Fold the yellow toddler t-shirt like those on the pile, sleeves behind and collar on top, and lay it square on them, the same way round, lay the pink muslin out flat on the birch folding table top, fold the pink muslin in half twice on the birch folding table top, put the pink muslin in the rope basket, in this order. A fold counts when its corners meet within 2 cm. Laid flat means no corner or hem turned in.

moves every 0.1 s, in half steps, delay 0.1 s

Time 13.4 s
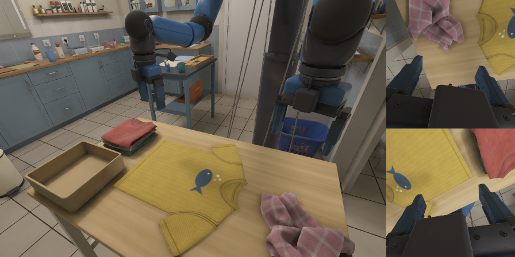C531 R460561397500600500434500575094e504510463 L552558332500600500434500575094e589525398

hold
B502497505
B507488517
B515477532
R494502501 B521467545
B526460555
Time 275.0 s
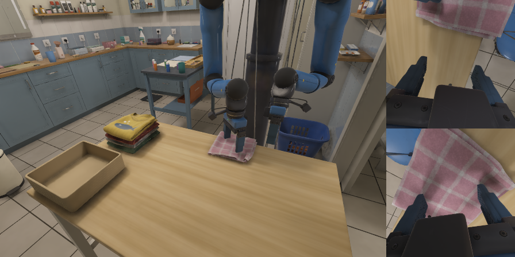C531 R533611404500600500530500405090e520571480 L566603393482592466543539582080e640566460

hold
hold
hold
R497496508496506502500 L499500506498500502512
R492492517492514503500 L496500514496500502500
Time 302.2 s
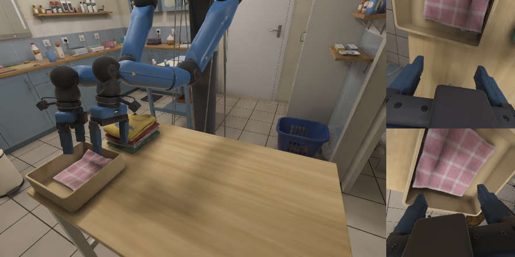C531 R391591380488597478519481404089e421545469 L430583369487596475545528585091e491546437

R514510486501468510500 L532488502496500502500
R514512486501466510500 L534490504496500502500
R514514487501466508500 L536488504496500502500
R511516489501468508500 L538488504496500502500
R509516491501468508500 L536490506496500504500
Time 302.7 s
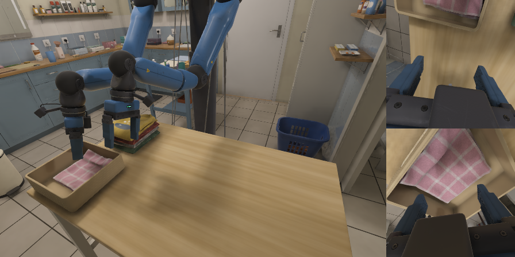C531 R394594376487596476550485415089e423544468 L439580369485595471544532584091e498552440

R507516493503468510500 L536490506496500504500
R505518495503470510500 L538490506496500502500
R502522496501472508500 L537490508494500501500
R500524500503474506500 L537488510494500503500
R500526502503476506500 L539490513494500503500
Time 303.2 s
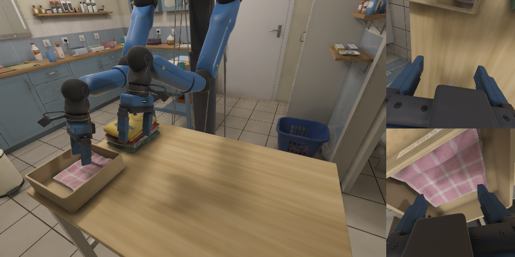C531 R396600375486596474574492433089e424544467 L449577371482593466543538582091e505558445

R500528500503476506500 L539492513494500503500
R500530500503476506500 L539492515494500503500
R500528498501478506500 L539490513494500503500
R500530500502488502500 L539492513496498502500
R500530502 L537494512496500502500
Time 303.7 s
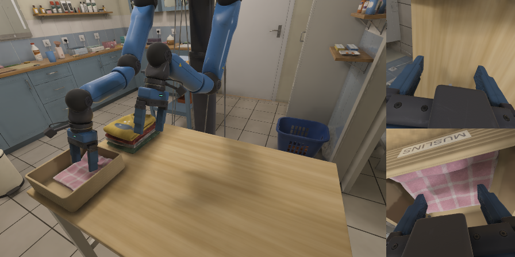C531 R396608375486596474587499450089e424543467 L460574375479590461542544579091e513563451

R500524500500500500500 L531496510496500502500
R500518500 L523496507
R500510500 L512498503498500500500
hold
L500500500500500500500
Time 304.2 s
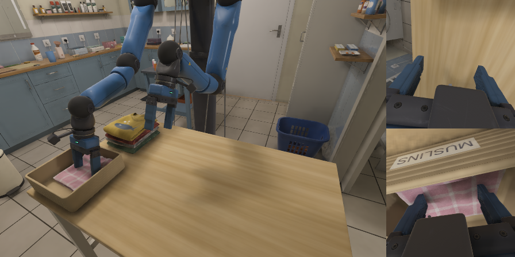C531 R396614375487596474587499450089e423542466 L466574377478588458541547578091e518566455

hold
hold
hold
R500502500
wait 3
R498502498
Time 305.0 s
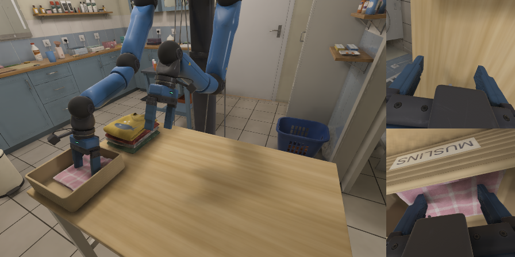C531 R395614375487596474587499450089e423542465 L466574377478588459541547578091e518566455

R496502496
R497502494
R497502494
hold
hold
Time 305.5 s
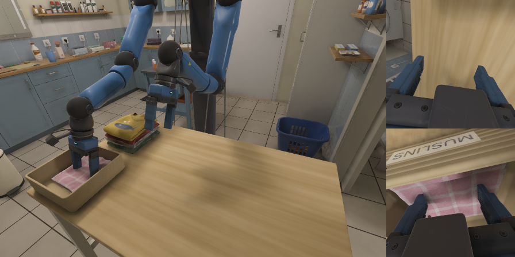C531 R395614373486596475587499450089e423540464 L466574377478588458541547578091e518566455

hold
R498502496
R497502494
R495502491
R495502491
R495500491
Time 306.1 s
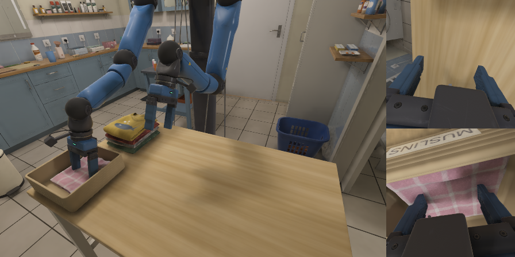C531 R394614372486596475587499450089e422537462 L466574377478588458541547578091e518566455

R497502494
R497502494
hold
R498502498
R498500500
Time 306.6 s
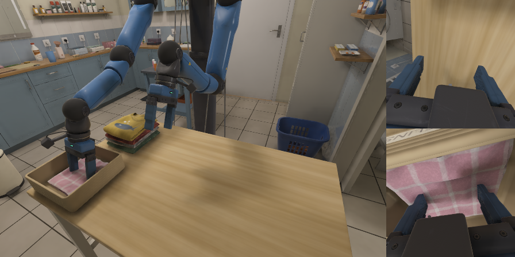C531 R393614371486596475587499450089e421533459 L466574377478588458541547578091e518566455

R500492500
R500482500
R500468500
R502456504
R503448506 L500498502
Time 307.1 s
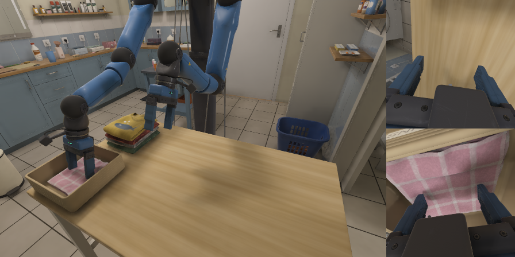C531 R393610370487596474587499450089e422536461 L466574377478588459541547578091e518566455

R505446509
R507446509
R507450511
R507460513
R507470511
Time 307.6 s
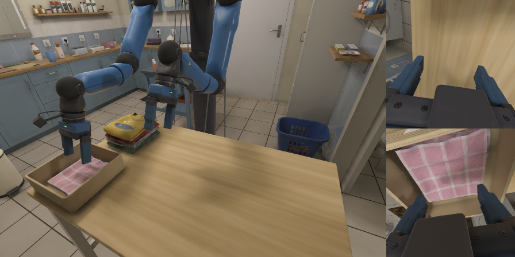C531 R394596373487596474587499450089e423541465 L466574377478588459541547578091e518566455

R503484506
hold
R500500500
hold
R502496502
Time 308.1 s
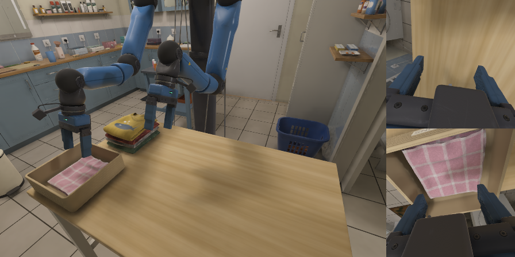C531 R395592374487596474587499450089e424543466 L466574377478588459541547578091e518566455

R503482506496500502500
R505464511491500505500
R510444517487500509500
R515432528485500508500
R518430536483500508500
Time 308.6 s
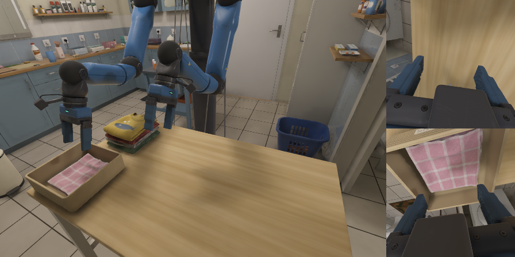C531 R397584377483593468587499451089e425547471 L466574377478588459541547578091e518566455

R521436541485500508500
R525442547485500508500
R528446554485500508500
R531450560487500509500
R533456562487500507500
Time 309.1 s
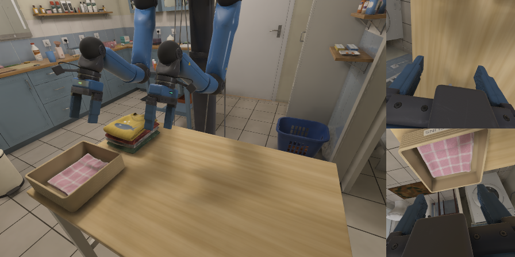C531 R403567389476586454587498451089e431557483 L466574377478588459541547578091e518566455

R535466564487500507500
R533474564489500507500
R535480564494500503500
R534484566496502504500
R536486569496500504500
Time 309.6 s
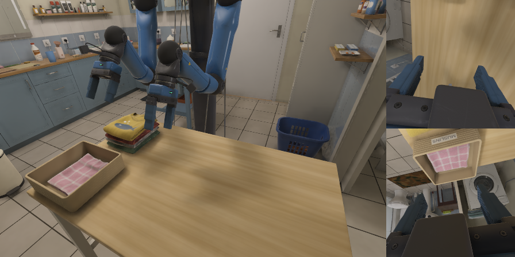C531 R412557407472579445587498451089e436565497 L466574377478588459541547578091e518566455

R538488571496500502500
R538492573496500502500
R538494571496500504500
R531496558
R521498541498500500500
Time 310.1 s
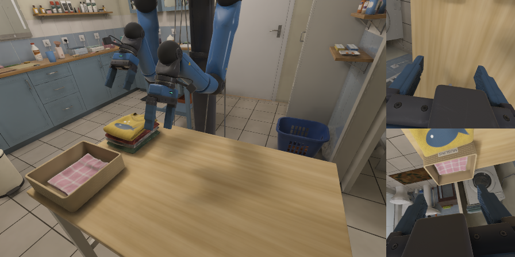C531 R422554426469575441587498451089e441570514 L466574377478588459541547578091e518566455

R512500521
hold
hold
hold
hold
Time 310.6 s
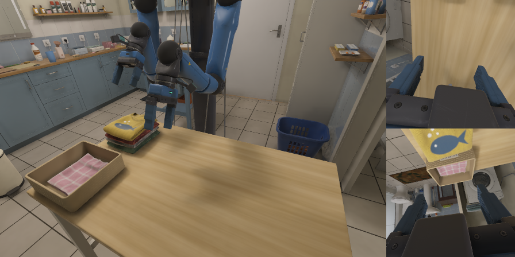C531 R425554432469574441587497452089e441571519 L466574377478588459541547578091e518566455

hold
hold
hold
hold
hold
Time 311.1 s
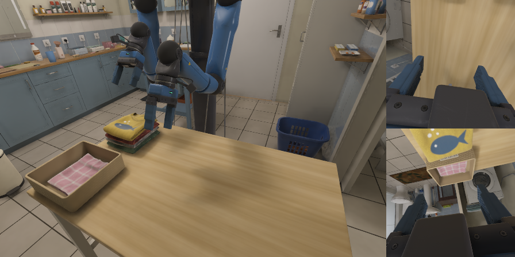C531 R425554432469574441587497452089e441571519 L466574377478588459541547578091e518566455

hold
hold
hold
hold
hold
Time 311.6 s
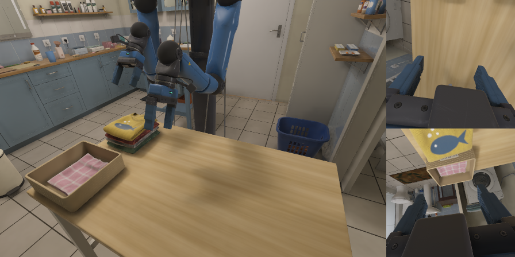C531 R425554432469574441587497452089e441571519 L466574377478588459541547578091e518566455

done
